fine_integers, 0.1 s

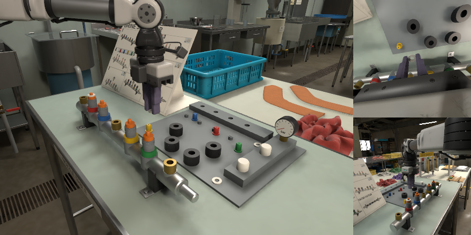R 654 62 103, 0 0 -100, -13 -99 0, 20. Base. Camera 262 -335 351, 70 56 -45, 63 -78 1
65425,6214,10269,-31326,2119,59,1991,0,0,0

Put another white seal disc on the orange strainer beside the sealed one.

62456,10594,12269,-31320,2111,133,1387,4,-3,0
